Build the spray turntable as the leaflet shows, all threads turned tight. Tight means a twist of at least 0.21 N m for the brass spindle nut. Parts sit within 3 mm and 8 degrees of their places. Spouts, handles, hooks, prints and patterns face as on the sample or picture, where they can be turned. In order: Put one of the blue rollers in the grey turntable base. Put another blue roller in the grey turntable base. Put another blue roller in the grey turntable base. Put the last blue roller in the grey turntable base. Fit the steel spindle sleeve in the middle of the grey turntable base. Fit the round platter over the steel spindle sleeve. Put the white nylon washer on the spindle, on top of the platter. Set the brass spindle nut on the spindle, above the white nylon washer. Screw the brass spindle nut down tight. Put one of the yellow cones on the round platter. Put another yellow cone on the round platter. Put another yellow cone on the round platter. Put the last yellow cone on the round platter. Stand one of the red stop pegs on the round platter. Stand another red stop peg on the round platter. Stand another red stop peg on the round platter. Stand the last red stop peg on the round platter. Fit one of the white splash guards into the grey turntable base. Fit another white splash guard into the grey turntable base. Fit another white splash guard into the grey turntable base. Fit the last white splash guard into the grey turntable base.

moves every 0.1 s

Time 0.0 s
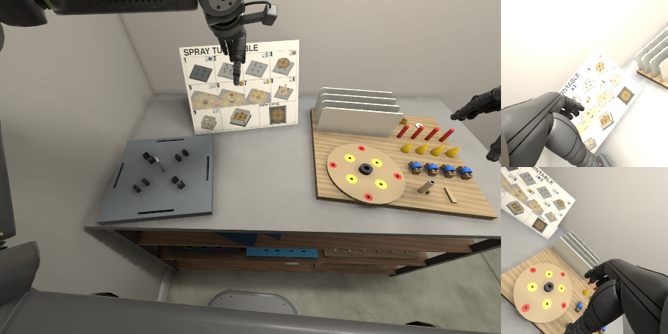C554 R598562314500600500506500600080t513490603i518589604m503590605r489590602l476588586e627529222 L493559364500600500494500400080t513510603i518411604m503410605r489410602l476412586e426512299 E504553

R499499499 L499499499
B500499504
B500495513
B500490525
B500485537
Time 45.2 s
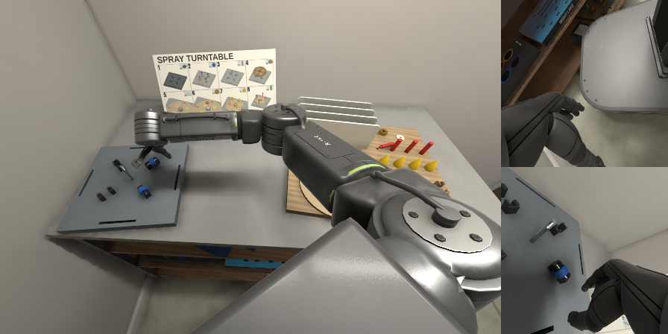C553 R433619355516597521420500561021t513515605i512563605m505536561r492533554l482532548e518574332 L440738207487589455475453415080t513510603i518411604m503410605r489410602l476412586e416618194 E468552

R575494503499495500500e576487519
R576496502499494499500r500500501l500500501
R577497501499494499500
R577498500499494499500m500500501
R577498499499495499500
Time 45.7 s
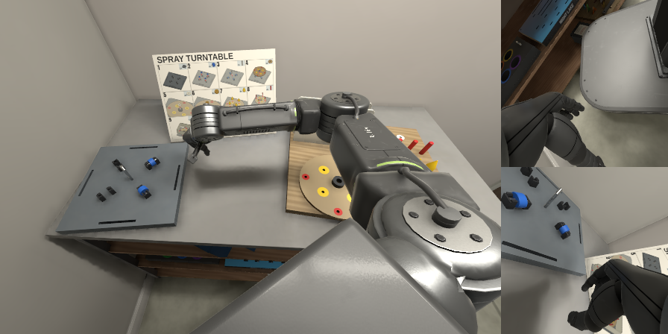C553 R463617356514597522416500554021t513515605i512563605m505536562r492533555l482532550e550570337 L440738207487588455475453415080t513510603i518411604m503410605r489410602l476412586e416618194 E468552

R576498498499495499500
R576499497499495499500
R576499497500494500500
R576499496500494500500
R576500495500494500500
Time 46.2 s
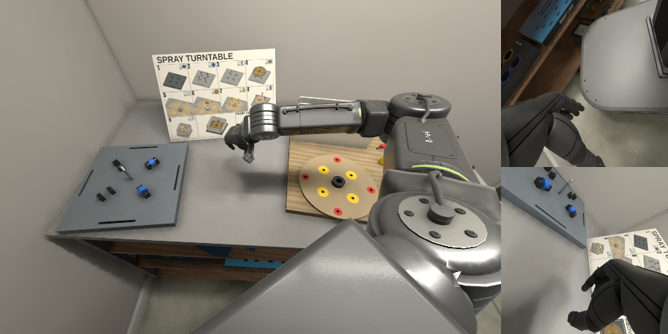C553 R494617356512597523412500547021t513515605i512563605m505536562r492533555l482532550e580565329 L440738207487588455475453415080t513510603i518411604m503410605r489410602l476412586e416618194 E468552

R575500494500494499500
R575500493499495499500
R575499493499495499500
R575500492499495500500
R575499491500495500500
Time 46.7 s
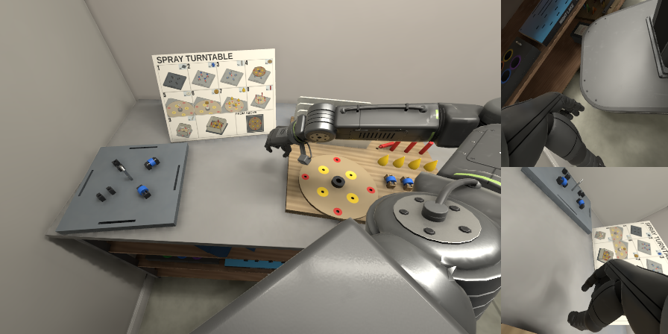C553 R521617354511597523409501541021t513515605i512563605m505536562r492533555l482532550e604555309 L439738207487588455475453415080t513510603i518411604m503410605r489410602l476412586e416618195 E468552

R574500490500495500500
R574500490500495500500e524468446
R574500490500495500500e519470447
R574499489500495500500e514476450
R574499488501495499500e512487450
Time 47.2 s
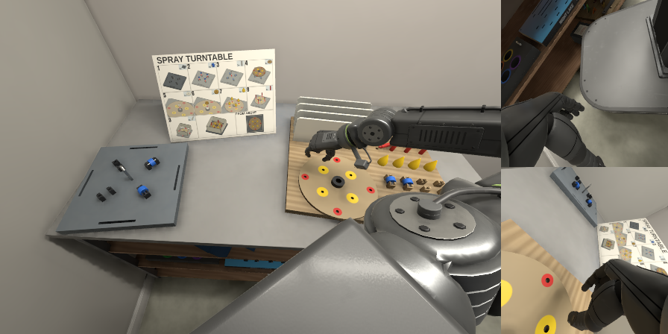C553 R554618351509597524406501533021t513515605i512563605m505536562r492533555l482532550e615542287 L439738207487588455475453415080t513510603i518411604m503410605r489410602l476412586e416619195 E468552

R573499488501494499500e511500451
R572500487500494500500e510510451
R571501485500494501500e507517456
R571501484500494501500e505518460
R571501483500494500500e503519467
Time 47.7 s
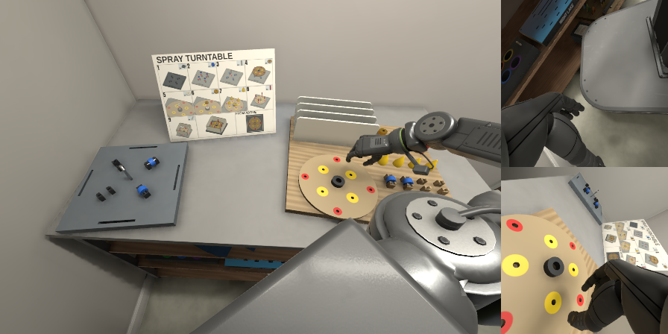C553 R584618346507597525403500526021t513515605i512563605m505536562r492533555l482532550e619545267 L439738207487588455475453415080t513510603i518411604m503410605r489410602l476412586e415618195 E468552

R571502483500494500500
R571503483500494500500
R571503482500494499500
R569504482499495499500
R560504484499496499500
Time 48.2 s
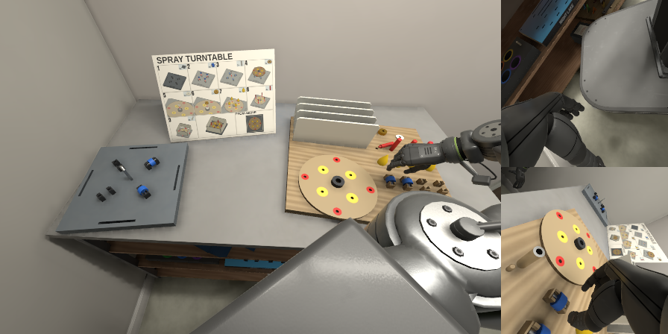C553 R610619340505597526402500519021t513515605i512563605m505536562r492533555l482532550e620552259 L439738207487589455475453415080t513510603i518411604m503410605r489410602l476412586e415618195 E468552

R547505487499496499500
R529504492
hold
hold
R501499499500500499500
hold
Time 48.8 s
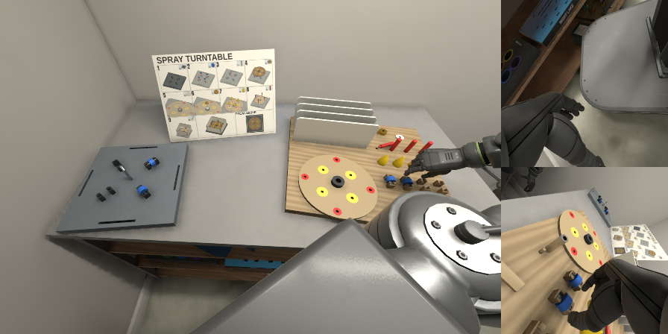C553 R623621337504597525401500516021t513515605i512563605m505536562r492533555l482532550e620555260 L439738207487588455475453415080t513510603i518411604m503410605r489410602l476412586e415618195 E468552

hold
R499509500500499500500
R499518500500498500500
R499524500
R499524500
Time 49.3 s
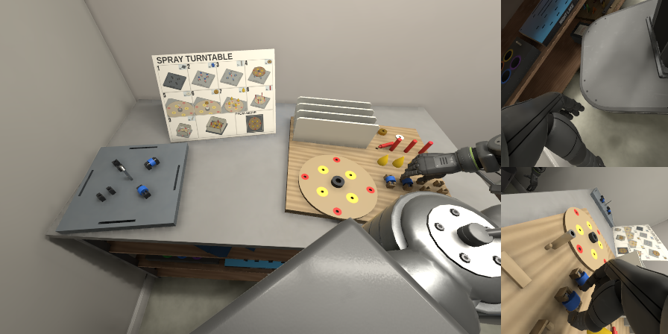C553 R623627337504597525401500514021t513515605i512563605m505536562r492533555l482532550e620557262 L439738207487588455475453415080t513510603i518411604m503410605r489410602l476412586e415618195 E468552

R500517500
hold
R499502499
hold
hold
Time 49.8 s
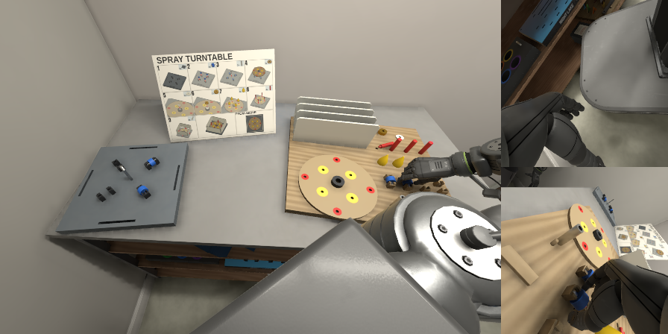C553 R623630337504597525401500514021t513515605i512563605m505536562r492533555l482532550e619559263 L439738207487588455475453415080t513510603i518411604m503410605r489410602l476412586e415618195 E468552

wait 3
R498499499
hold
R498499499
hold
hold
Rt500505500i500494500
hold
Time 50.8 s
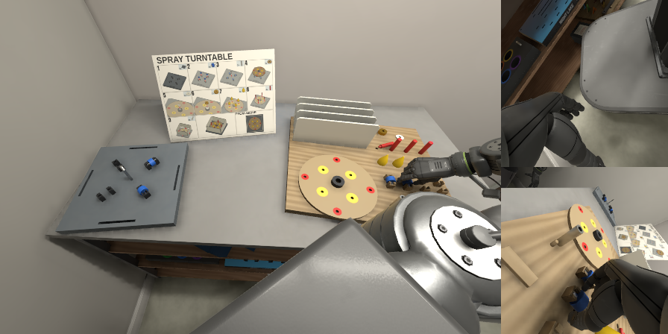C553 R623630337504597525401500514020t513516605i512562606m505536562r492533555l482532550e619559262 L439738207487588455475453415080t513510603i518411604m503410605r489410602l476412586e415618195 E468552

Rt500505500i500494500
Rt500504500i500494500
Rt500504500i501494500
Rt500502499i501497499
Rt500507498i501493498m500501499r500501499l500501499
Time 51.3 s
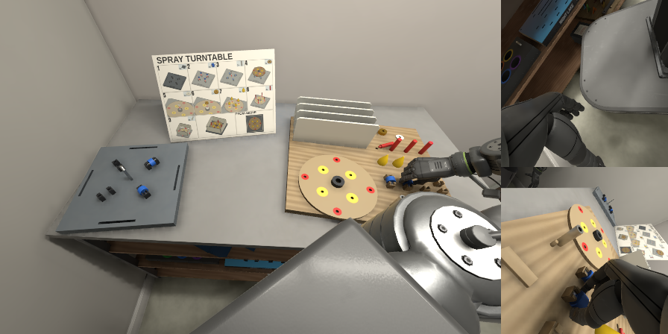C553 R623630337504597525401500514013t513520605i513556606m505536562r492533555l482532550e619559263 L439738207487588455475453415080t513510603i518411604m503410605r489410602l476412586e415618195 E468552

Rt501511497i501489496m500500497r500500498l501500498
R499497500t501512497i501488496r500500497l501500498
R499491500t501512497m500500497l501500498
R496485500m500500497r500500498l500500498
R490480501500499500500i502489497r500500498l500500498
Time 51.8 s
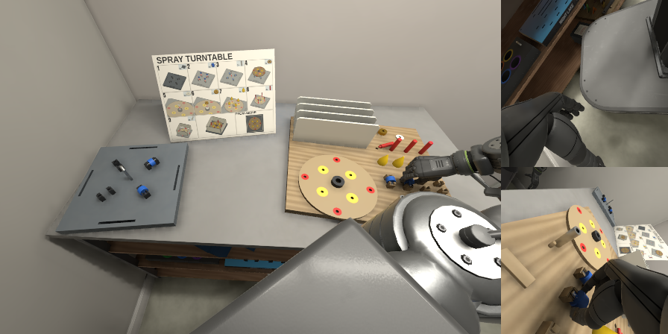C553 R622628337504597525401500514012t513521604i513555605m505536558r492533552l483533547e619558262 L439738207487588455475453415080t513510603i518411604m503410605r489410602l476412586e415618195 E468552

R477479503500497500500m500500497r500500498l500500498
R458481506500494500500e501485498
R443484508501492500500m500500497r500500498l500501498
R433488510500490500500
R429491510500490501500
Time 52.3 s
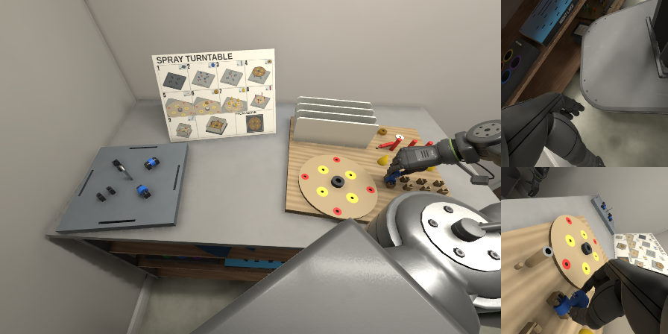C553 R606621340503597526400501507011t513521604i513555605m505536554r492533549l482534544e620553261 L439738207487588455475453415080t513510603i518411604m503410605r489410602l476412586e415618195 E468552

R427494511500489501500m500501499r500501499l500501499
R427496511500489501500
R426497511501489501500
R426497511501490501500
R426497510500490501500r499501499l500501500
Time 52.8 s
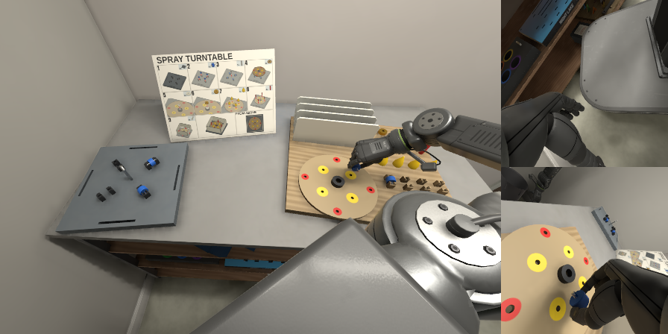C553 R577619344499597526400501492012t513521604i513555605m505537553r492534548l482534543e619551271 L439738207487588455475453415080t513510603i518411604m503410605r489410602l476412586e415618195 E468552

R427497510500490501500
R427498510500489501500
R432498510500490501500
R442498508500492500500
R458498506501494500500
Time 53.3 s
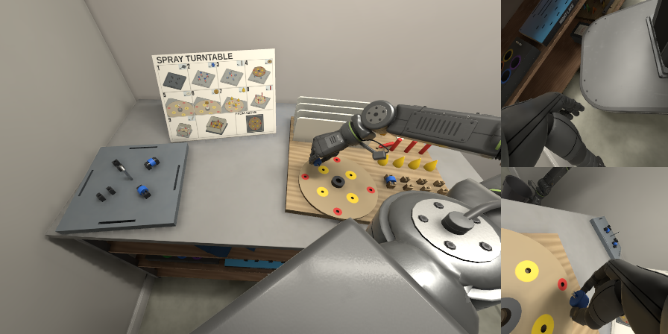C553 R549619348495597525402500478012t513521604i513555605m505537553r491535547l482535543e615551289 L439738207487588455475453415080t513510603i518411604m503410605r489410602l476412586e415618195 E468552

R475498502
hold
R496499499
hold
hold
hold
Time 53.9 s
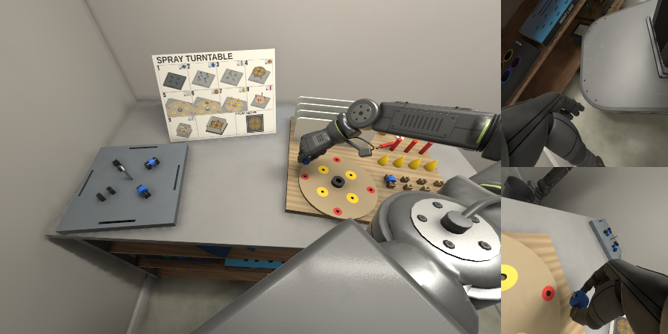C553 R542619349494597525403501475012t513521604i513555605m505537553r491535547l482535543e613552294 L439738207487588455475453415080t513510603i518411604m503410605r489410602l476412586e415618195 E468552

B505506500
B513518500
R497499499500500500500 B522531500
B528539501
R495499500t502513497r500501499 B531542501
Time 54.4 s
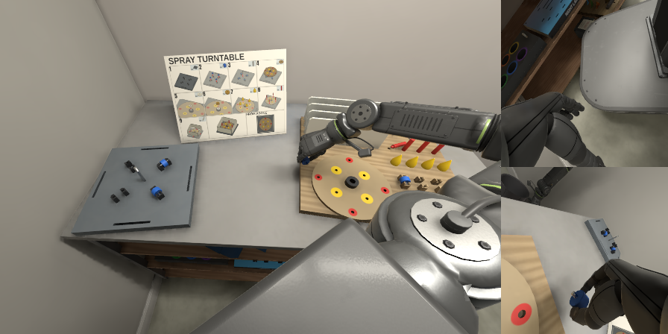C553 R541619348493596526403500475012t513521604i513555605m505537553r491535547l482535543e608552294 L438738207487588455475453415080t513510603i518411604m503410605r489410602l476412586e411618195 E468552

B529539500
B523531500
B514519500
hold
hold
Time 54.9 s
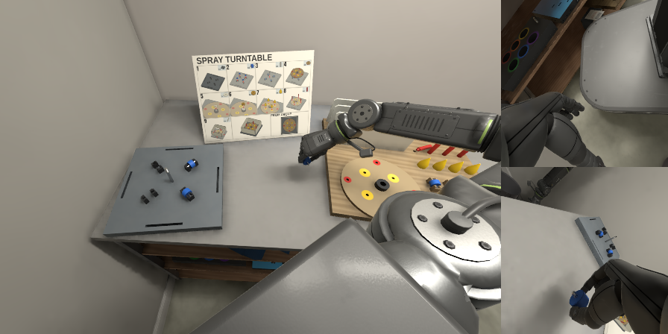C553 R543618348494597525403501475012t514522604i513555605m505537553r491536547l482535543e616552293 L441738207487589455474454415080t513510603i518411604m503410605r489410602l476412586e417618195 E468552

hold
hold
hold
hold
hold
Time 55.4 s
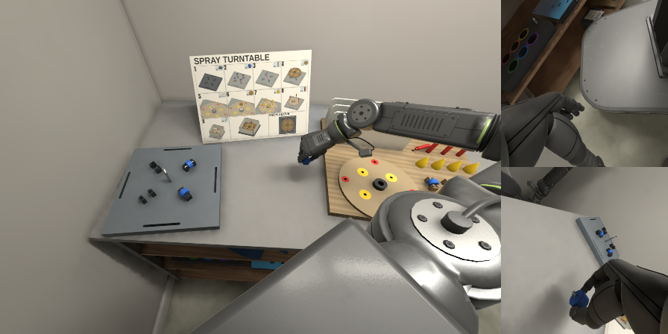C553 R543619349494597525403500475012t514522604i513555605m505537553r491536547l482535543e614552294 L440738207487588455475453415080t513510603i518411604m503410605r489410602l476412586e416618195 E468552

hold
R487496502500498500500
R471494506500496500500
R452493510500494500500
R439494512500493500500
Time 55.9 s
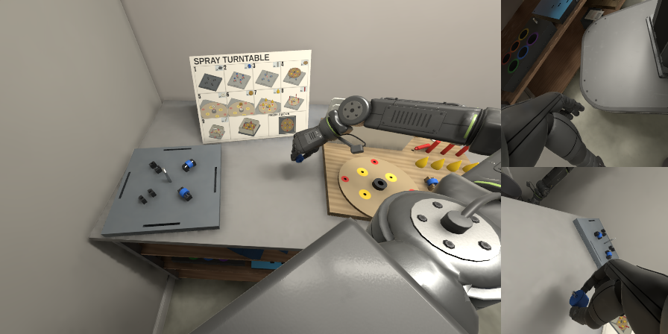C553 R535617350493597525404500472012t514522604i513555605m505537553r491536547l482535543e610553300 L439738207487588455475453415080t513510603i518411604m503410605r489410602l476412586e415618195 E468552

R431495513500491500500
R427496512501491500500
R426496511501490501500
R425497509501490501500
R425497507500490501500e444506546
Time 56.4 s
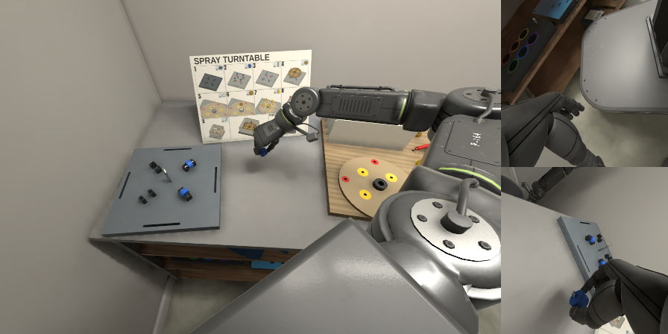C553 R506616355490597524409500459012t514522604i513555605m505537553r491536547l482535543e593557321 L439738207487588455475453415080t513510603i518411604m503410605r489410602l476412586e416618195 E468552

R425498506500490501500e439506542
R425498505501489500500e437504537
R425499503501489500500
R425499501501489501500
R425499499501489501500
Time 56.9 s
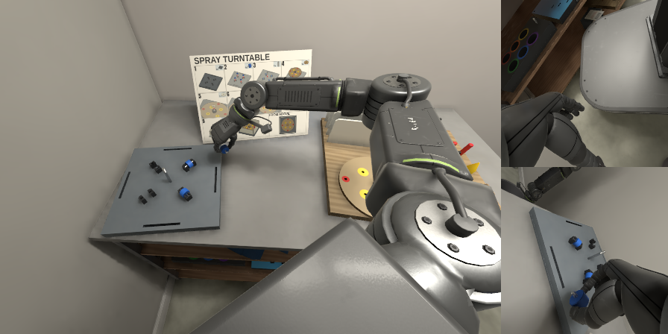C553 R476616357486597521416500446012t514522604i513555605m505537553r491536547l482535543e567560335 L440737207487588455475453415080t513510603i518411604m503410605r489410602l476412586e416618194 E468552

R425500496501489501500
R425500494501488501500e423507510
R426502491500488501500e421507504
R426503489500488501500e419507497
R427506487501488501500
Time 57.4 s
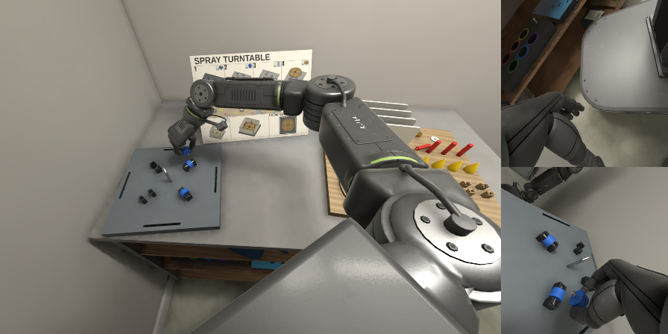C553 R445617354483597518426500433012t514522604i513555605m505537553r491536547l482535543e537563338 L440738207487588455475453415080t513510603i518411604m503410605r489410602l476412586e416618194 E468552

R430508485501488501500
R442512486501490501500
R456515488501492500500
R474512492
hold
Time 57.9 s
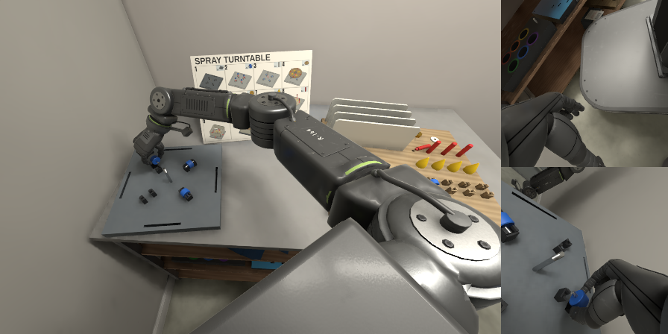C553 R423622349481597516436500423012t514522604i513555605m505537553r491536547l482535543e511568330 L440738207487589455475454415080t513510603i518411604m503410605r489410602l476412586e417618194 E468552

hold
hold
hold
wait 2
R502499499
R503499499t500512497
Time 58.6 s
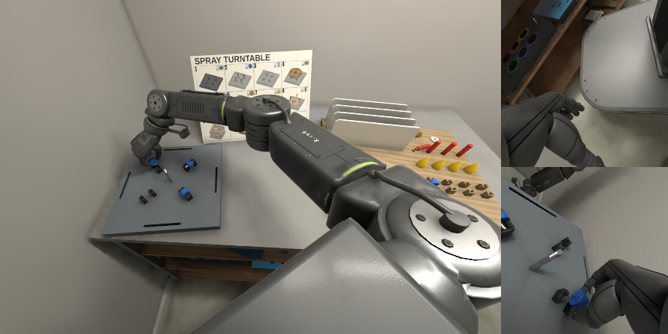C553 R422622349480597517436500423012t514522604i513555605m505537553r491536547l482535543e509568330 L440738207487589455475453415080t513510603i518411604m503410605r489410602l476412586e416618194 E468552

hold
R503499500
hold
hold
hold
R500503499500500501500
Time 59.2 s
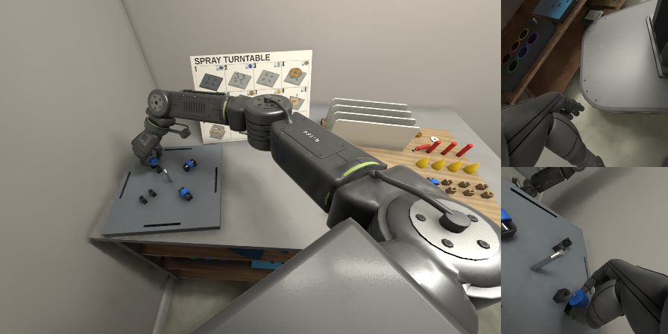C553 R422622349480597517436500423012t513522604i513555605m505537553r491536547l482535543e510568330 L440738207487589455475453415080t513510603i518411604m503410605r489410602l476412586e416618194 E468552

R499508499
R499510499501500501500
R500510499
R501508499
R502506498
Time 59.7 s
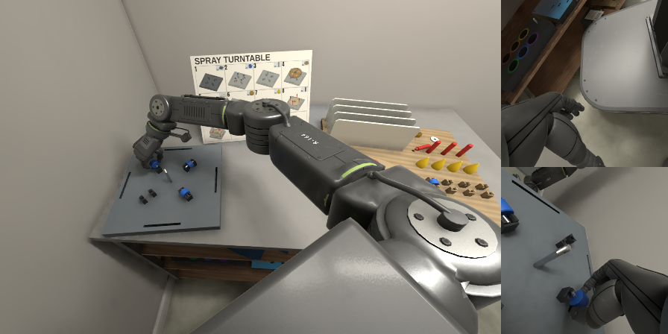C553 R422626349479596517436500423012t513522604i513555605m505537553r491536547l482535543e509570329 L440738207487589455475453415080t513510603i518411604m503410605r489410602l476412586e416618194 E468552

R501504499
R500502500
R500502500
R501502499
R501503499
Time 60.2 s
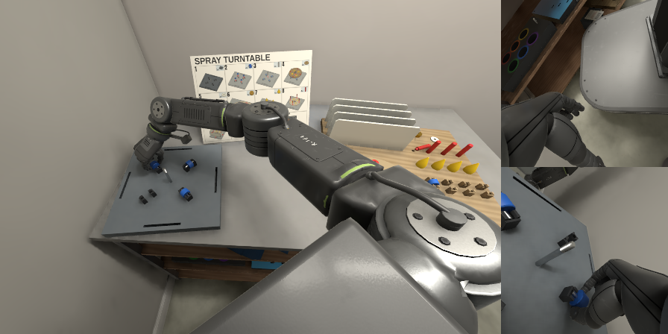C553 R422628349479596517436500423012t513522604i513555605m505537553r491536547l482535543e509571329 L440738207487589455475453415080t513510603i518411604m503410605r489410602l476412586e416618194 E468552

R502503499
R502503499
hold
R501500499
hold
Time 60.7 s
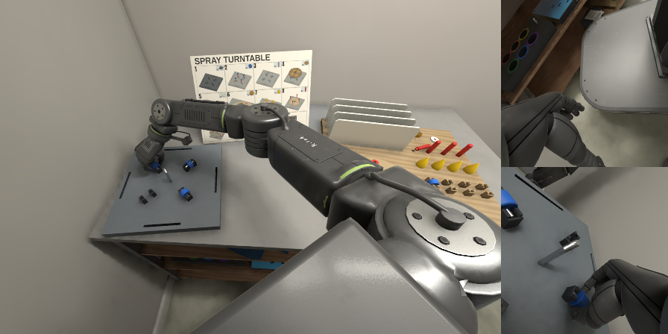C553 R422629349479596517436500423012t513522604i513555605m505537553r491536547l482535543e508572328 L440738207487589455475453415080t513510603i518411604m503410605r489410602l476412586e416618194 E468552

hold
Rt501509498i501492498
R501498499t500503499i500497499
Rt500499500i500501500
Rt500499500i500501500
Rt500498500i500502500
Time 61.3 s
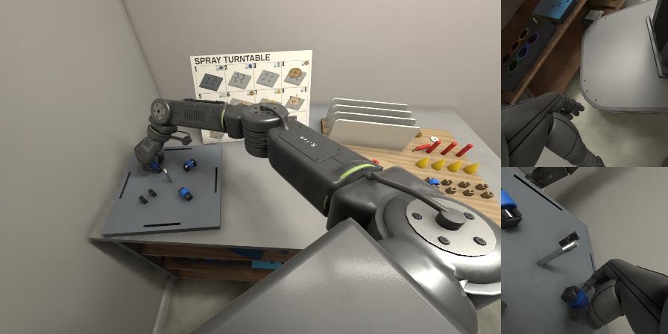C553 R422629348479596517436500423014t513520604i513557605m505537553r491536547l482535543e508572328 L440738207487589455475453415080t513510603i518411604m503410605r489410602l476412586e416618194 E468552

R502497500t500498500i500502500
R502488500t500495500i500505500m500500501r500499501l500499501
R503479500500501500500t500496500m500499505l500500502e506487506
R512476501499506500500m500499506r500500504l500499503e521484513
R523478502499512499500m500499506r500499503l501498505
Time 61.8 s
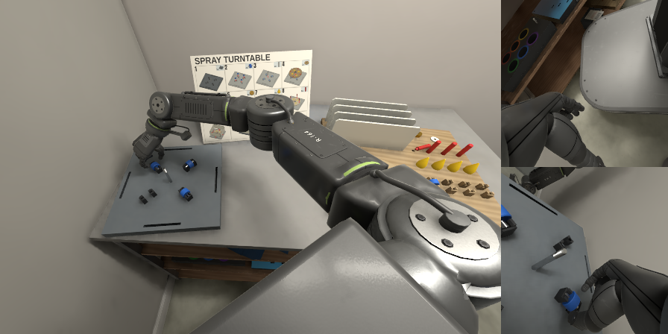C553 R423623349480596518433500425021t513516604i513562605m505536558r491535549l481535545e511568331 L440738207487589455475453415080t513510603i518411604m503410605r489410602l476412586e416618194 E468552

R534484503498518499500i500501500m500500504r500499506
R541488503498522499500m500500503l500500502
R544492502497523499500r500500504l500500501
R546494502496524498500l500500501e553480511
R546495501496524498500r500500501e548479508
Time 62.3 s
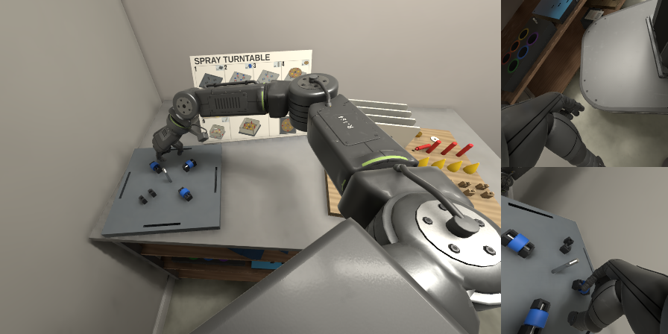C553 R438619351487597520416500446022t513515604i513563605m505536562r491534555l482533549e532562338 L440738207487589455475453415080t513510603i518411604m503410605r489410602l476412586e416618194 E468552

R545496501496525499500
R545497501496525499500l501500501
R546497502496525499500
R546498502496525499500
R543498501496524499500
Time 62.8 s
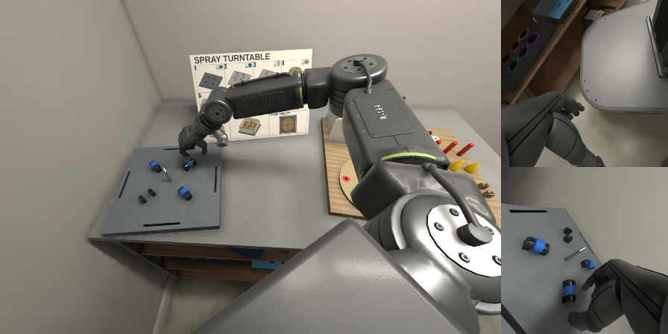C553 R458617352496598518402500482022t513515604i513563605m505536562r491534555l482533550e551553339 L440737207487588455475453415080t513510603i518411604m503410605r489410602l476412586e415618194 E468552

R531498500497517500500
hold
hold
hold
hold
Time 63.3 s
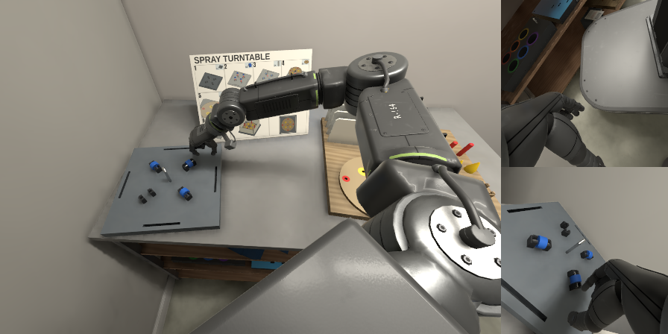C553 R464617352498599516400499494022t513515604i513563605m505536562r491534555l482533550e558552338 L440737207487588455475453415080t513510603i518411604m503410605r489410602l476412586e415618194 E468552

hold
R515499500499508500500
R529499501498516500500
R541498501498522500500
R545498500497524500500
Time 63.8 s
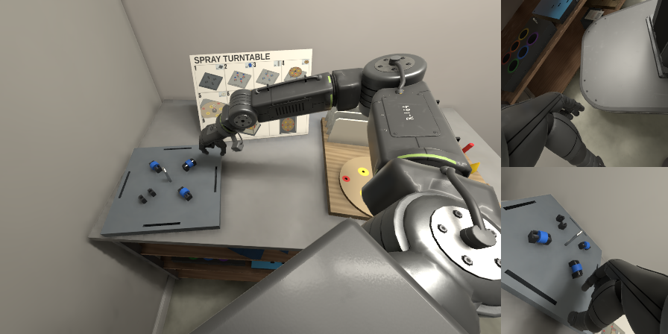C553 R473617353501599515401499510022t513515604i513563605m505536562r491534555l482533550e565552336 L440737207487589455475453415080t513510603i518411604m503410605r489410602l476412586e415618194 E468552

R546499500497525500500
R545499500497525501500
R545499500497525501500e537501481
R546499500497525501500e536500479
R546499499497525501500
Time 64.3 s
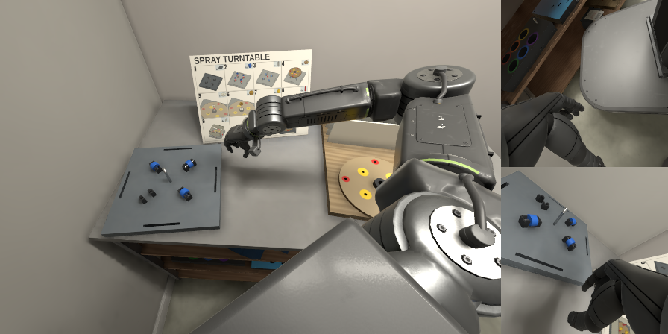C553 R492617353504600509410499544022t513515604i513563605m505536562r491534555l482533550e581553329 L440738207487588455475453415080t513510603i518411604m503410605r489410602l476412586e415618194 E468552

R546499499497525501500
R546499499497525501500
R546499498498525502500
R546500498498525502500
R546500497498524502500
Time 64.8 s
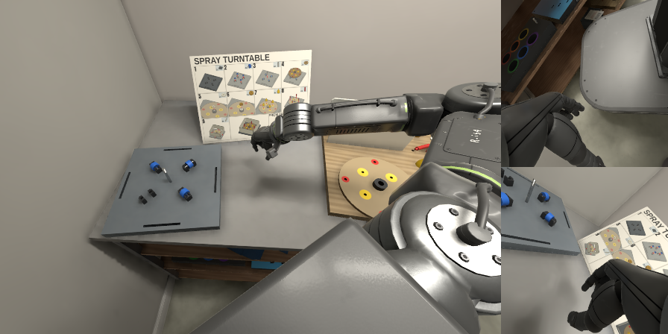C553 R510617353503600504431499573022t513515604i513563605m505536562r491534555l482533550e595555319 L440738207487588455475453415080t513510603i518411604m503410605r489410602l476412586e416618195 E468552

R547500497498524502500
R547499497498525502500
R547499497498525502500
R546499496498525502500
R546500496499525502500
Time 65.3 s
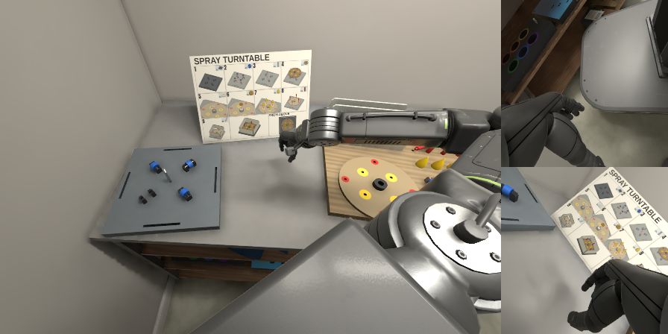C553 R528617353501600501457500590022t513515604i513563605m505536562r491534555l482533550e606555306 L439738207487588455475453415080t513510603i518411604m503410605r489410602l476412586e416618195 E468552

R546500495499525503500e519501465
R547500495499525503500e519503463
R547500495500525503500
R547500495500525503500
R547500494500525502500
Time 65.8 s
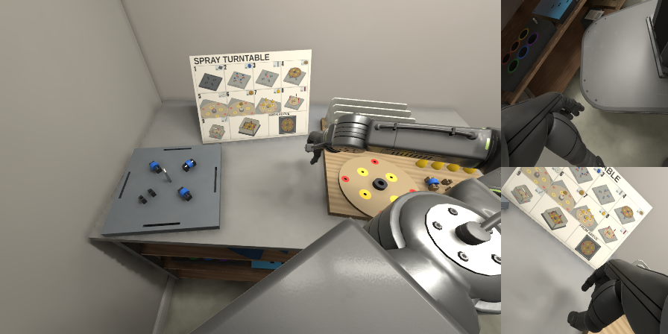C553 R548617352496600500495500600022t513515604i513563605m505536562r491534555l482533550e614556291 L439738207487588455475453415080t513510603i518411604m503410605r489410602l476412586e415618195 E468552

R547500494500525502500
R547500493500525503500e509502465
R547500493500525503500e508504465
R547500493501525503500
R546500493501525502500
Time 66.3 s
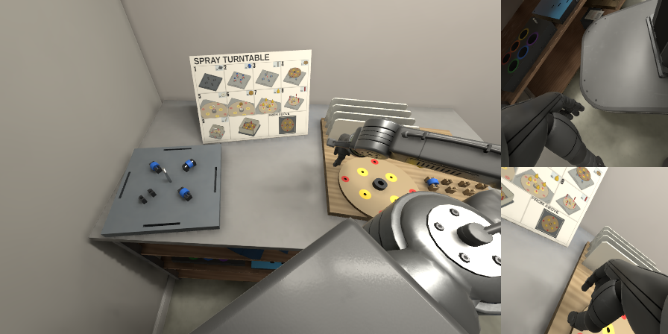C553 R567617350492600503530500595022t513515604i513563605m505536562r491534555l482533550e618556277 L439738207487588455475453415080t513510603i518411604m503410605r489410602l476412586e415618195 E468552

R546500493501525502500
R546500492501525502500
R546500492502524502500e502505471
R547500491502524502500
R547501491502525502500
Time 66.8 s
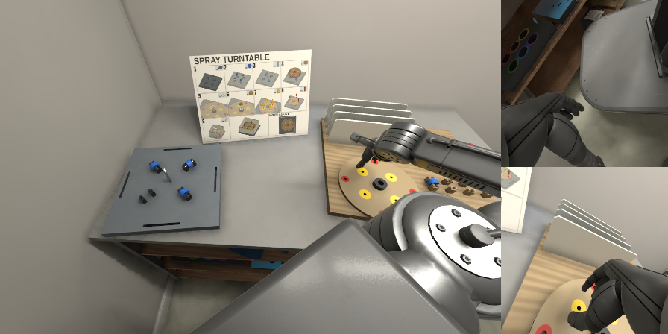C553 R587618347490599508561500580022t513515604i513563605m505536562r491534555l482533550e620558265 L439738207487588455475453415080t513510603i518411604m503410605r489410602l476412586e415618195 E468552

R546501491502525502500e500496482
R546501491502525502500e500490486
R546500490503525502500e500483489
R546500490503525501500e500483491
R547500490503525501500e499481495
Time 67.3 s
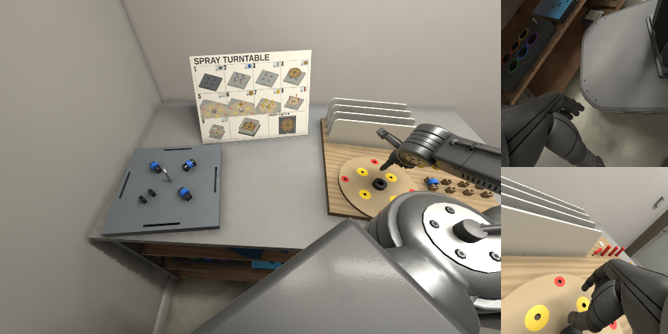C553 R606618344490598515585500553022t513515604i513563605m505536562r491534555l482533550e620554259 L439738207487588455475453415080t513510603i518411604m503410605r489410602l476412586e415618195 E468552

R546501490503525501500e500484495
R546501490503525501500e499488498
R546501489503525500500e499488501
R547501489503525500500e500490499
R546501488503525500500e500488503 Le501500500
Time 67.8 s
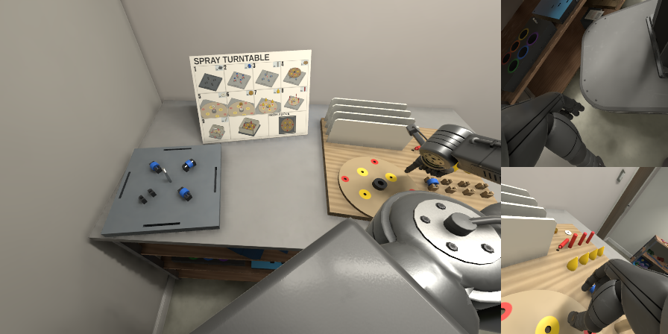C553 R623619341495598521597500524022t513515604i513563605m505536562r491534555l482533550e619548258 L439738207487588455475453415080t513510603i518411604m503410605r489410602l476412586e415618195 E468552

R546502488503525500500e499488507
R544503488503524499500
R538503490503521499500
R530504492502517499500
R519503495501511499500
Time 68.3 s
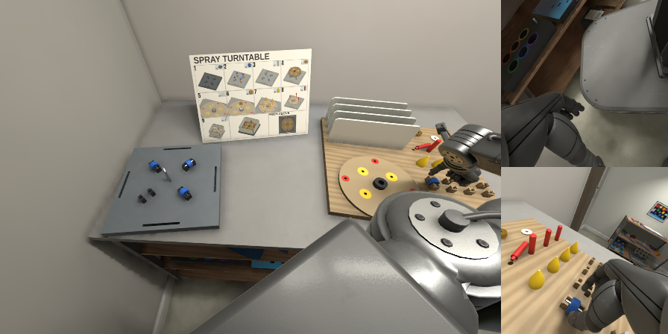C553 R641620337502597525600500491022t513515604i513563605m505536562r491534555l482533550e619545259 L439737207487588455475453415080t513510603i518411604m503410605r489410602l476412586e414618195 E468552

hold
R503500498
hold
hold
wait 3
R498500500
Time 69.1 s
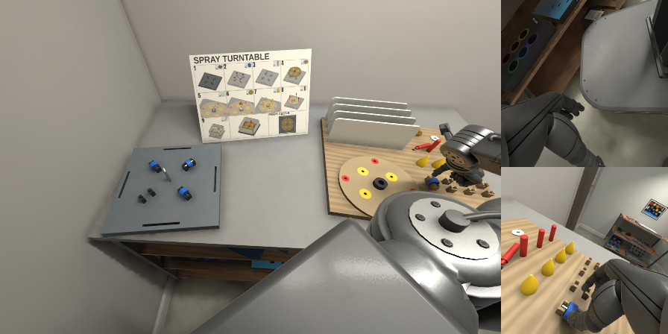C553 R643620337503597525599500488022t513515604i513563605m505536562r491534555l482533550e619546260 L439737207487588455475453415080t513510603i518411604m503410605r489410602l476412586e414618195 E468552

R497500500
hold
hold
hold
hold
R499508500
